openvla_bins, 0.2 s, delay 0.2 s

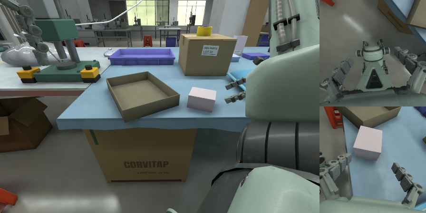R 285 -55 559, -72 33 61, 40 -51 76, 116. L -243 -46 188, 0 83 56, 61 -45 65, 116. Camera 338, 0 -83 -56

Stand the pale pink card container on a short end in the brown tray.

117 133 136 127 128 128 229 103 133 121 128 116 119 255
